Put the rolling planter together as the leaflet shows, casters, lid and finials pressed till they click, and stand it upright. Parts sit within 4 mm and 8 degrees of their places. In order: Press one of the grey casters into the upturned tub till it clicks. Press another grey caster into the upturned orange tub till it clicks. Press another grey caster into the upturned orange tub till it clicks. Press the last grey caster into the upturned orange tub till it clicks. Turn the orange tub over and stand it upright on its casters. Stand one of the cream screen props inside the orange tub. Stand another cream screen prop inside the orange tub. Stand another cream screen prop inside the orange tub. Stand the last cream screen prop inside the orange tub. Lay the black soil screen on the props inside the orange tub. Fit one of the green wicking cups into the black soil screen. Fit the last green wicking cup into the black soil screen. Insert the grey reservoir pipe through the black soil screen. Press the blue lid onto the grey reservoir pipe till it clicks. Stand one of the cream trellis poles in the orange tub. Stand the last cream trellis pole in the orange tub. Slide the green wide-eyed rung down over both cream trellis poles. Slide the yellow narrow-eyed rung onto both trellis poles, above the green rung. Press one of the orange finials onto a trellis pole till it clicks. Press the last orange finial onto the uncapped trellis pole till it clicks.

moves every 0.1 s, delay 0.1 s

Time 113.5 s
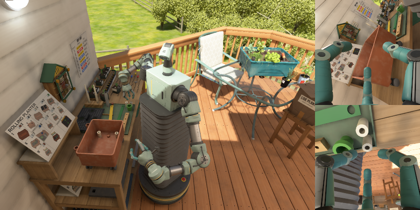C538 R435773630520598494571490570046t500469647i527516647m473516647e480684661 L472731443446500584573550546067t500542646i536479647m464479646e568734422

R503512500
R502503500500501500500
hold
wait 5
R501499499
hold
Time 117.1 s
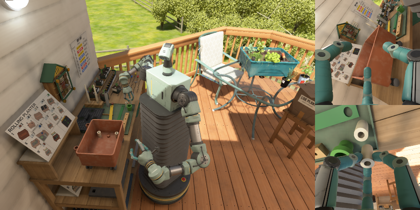C538 R434775629519598493574490566022t500481646i516509647m483510646e480687661 L472731443446500584573550546067t500542646i536479647m464479646e568734422

R483441484500504500500e487478502
R480442477500504500500e480481501
R478446468500504500500e471488499
R477452460500504500500e461493496
R477459454500504500500e453497493
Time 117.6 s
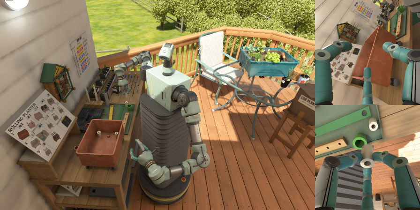C538 R426748619518598492579490561022t500481646i516509647m483510646e471677661 L472731443446500584573550546067t500542646i536479647m464479646e568734422

R478466448500504499500e446500490
R479471444500505500500e442502486
R481476441500505500500e439504481
R484480439500505500500
R487483437499504500500
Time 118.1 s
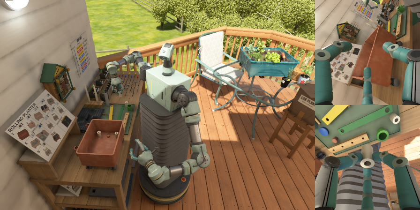C538 R416735596518598491583490555022t500481646i516509647m483510646e447678655 L472731443446500584573550546067t500542646i536479647m464479646e568734422

R490486436499504500500
R493488435499505500500
R495489435500505500500
R497491434500505500500
R499493434499505500500
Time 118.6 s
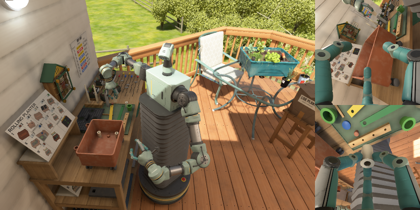C538 R411730568517598490586490550022t500481646i516509647m483510646e420672638 L472731443446500584573550546067t500542646i536479647m464479646e568734422

R500494433499505500500
R502495434499505500500t500508497i489493494m510495496
R503496434499505500500e459485438
R504497434499505500500
R505498433499504501500
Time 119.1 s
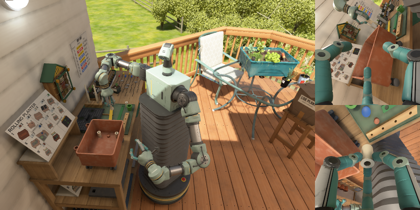C538 R411728538517598489589490544022t500481646i516509646m483510646e401666613 L472731443446500584573550546067t500542646i536479647m464479646e568734422

R506499433499504501500
R506500434499504500500
R507501434499505500500
R507502434499505500500
R508503434499505500500
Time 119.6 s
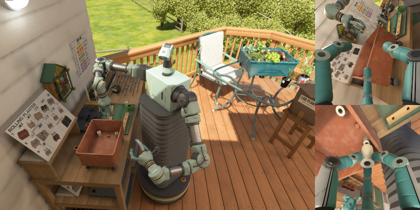C538 R413729512516598488592490538022t500481646i516509646m483510646e392664589 L472731443446500584573550546067t500542646i536479647m464479646e568734422

R508504435499505500500
R508506435499504500500
R508508435499504500500
R508512436500504500500
R507515437500505500500
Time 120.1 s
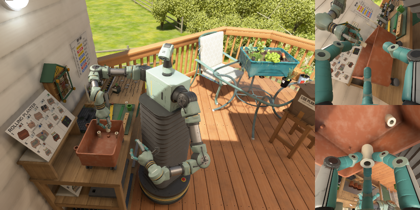C538 R416731483515598486594490532022t500481646i516509646m483510646e391666560 L472731443446500584573550546067t500542646i536479647m464479646e568734422

R507521440499505501500
R506527444499505501500
R505534454499504501500
R504538468499504500500
R503538481499503500500
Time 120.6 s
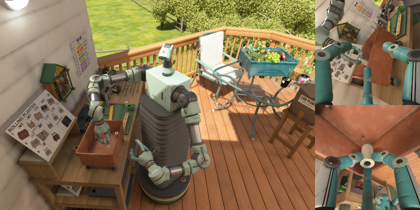C538 R419743455514598486596490525022t500481646i516509646m483510646e399676532 L472731443446500584573550546067t500542646i536479647m464479646e568734422

R502534492499503500500
R501524497
R501514500
hold
hold
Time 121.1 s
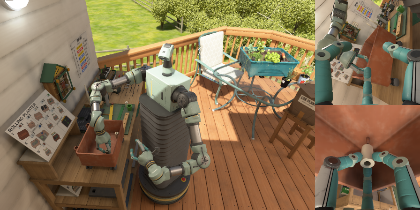C538 R420755451514598485597490522022t500481646i516509646m483510646e401683529 L472731443447500584573550546067t500542646i536479647m464479646e568734422

hold
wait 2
R500498503
R500498504
hold
hold
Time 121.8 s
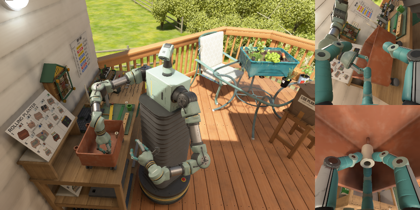C538 R420755451514598485597490522022t500481646i516509646m483510646e401683529 L472731443446500584573550546067t500542646i536479647m464479646e568734422

hold
R502507500502500502500
R504516499503500503500
R504520498503500503500
R503519500502500502500
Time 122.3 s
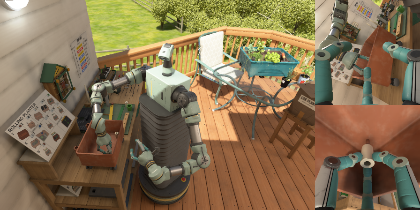C538 R420759451512598487597491522022t500481646i516509646m483510646e402684528 L472731443446500584573550546067t500542646i536479647m464479646e568734422

R501514501
R501512502
R500511502
R501513502
R500512501
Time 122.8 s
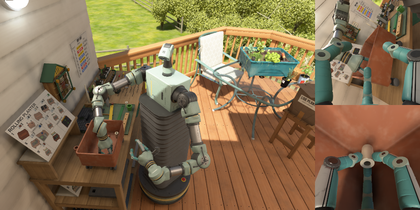C538 R421766451511599488597492522022t500481646i516509646m483510646e404689525 L472731443446500584573550546067t500542646i536479647m464479646e568734422

R500510501
R500506501
hold
hold
Rt500507497i491494495m507495496
Rt500506498i492495496m506496497
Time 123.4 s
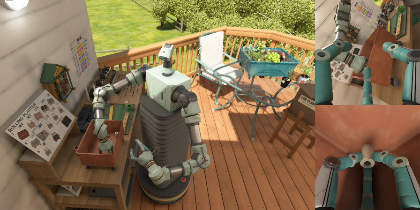C538 R421769451511599488597492522022t500481646i516509646m483510646e404691525 L472731443446500584573550546067t500542646i536479647m464479646e568734422

hold
Rt500503499i496498498m503498499
Rt500500499i500499500m501500500
Rt500499500i501500500m499501500
Rt500497500i502501500m498501500
Rt500496500i503502500m497502500
Rt500494500i506504500m495503500
Rt500495500
R501499502m497502500
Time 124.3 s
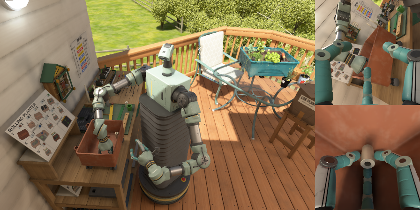C538 R421769451511599488597492522036t500473646i523513647m478513646e404691525 L472731443446500584573550546067t500542646i536479647m464479646e568735422

Rm498501500
hold
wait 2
R500489502t500497500i503502500m497501500
R500479502500501500500
R499466504500502500500m498501500
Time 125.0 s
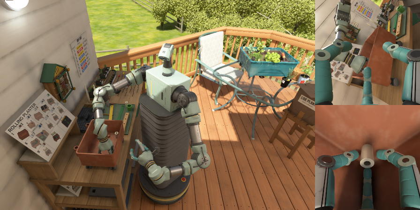C538 R421767451510599488597492522044t500470646i526515647m474515647e404689525 L472731443446500584573550546067t500542646i536479647m464479646e568735422

R498458508500504500500e492471505
R496452519500506500500
R494451531500507500500
R492457545500507500500
R490465555500507500500
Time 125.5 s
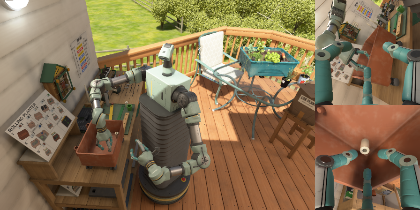C538 R419748459509599487599493514045t500469646i527516647m473515647e397676535 L472731443446500584573550546067t500542646i536479647m464479646e568734422

R489474561500507500500
R488480564500508500500
R488485565501508500500
R488487566501507500500
R489490566500507500500
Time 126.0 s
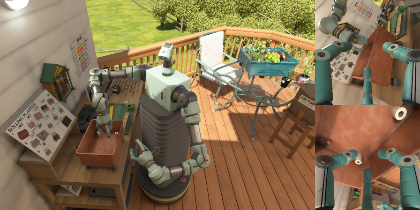C538 R413740486507599486600493502045t500469646i527516647m473515647e391670562 L472731443446500584573550546067t500542646i536479647m464479646e568734422

R489492566500507500500
R489494566500508500500
R489495567500508499500
R489496567500507499500
R490497567500507500500
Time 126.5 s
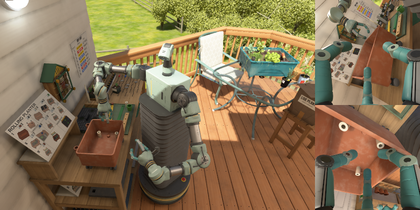C538 R408737512506599484599493492045t500469646i527516647m473515647e392669587 L472731443446500584573550546067t500542646i536479647m464479646e568734422

R491497566500507500500
R493498566500508500500
R494499567500508500500
R495500567500508500500
R496501567500507500500
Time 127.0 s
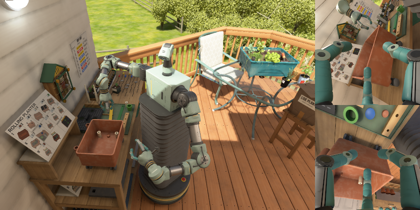C538 R404737544504598483598493480045t500469646i527516647m473515647e407671624 L472731443446500584573550546067t500542646i536479647m464479646e568734422

R498501567500508500500
R500502567500508500500
R502503566500508500500e557509546
R504504566500507500500e559510541
R507505565500507500500e561510537
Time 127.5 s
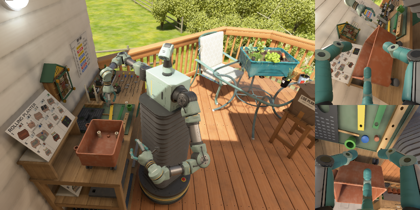C538 R403738573502598482595492468045t500469646i527516647m473515647e432675647 L472732444447500584573550546067t500542646i536479647m464479646e568735422

R511506565500508499500e562506532
R514509565500508500500e564505527
R517511564500508500500
R520513562500508500500
R522517560500508500500
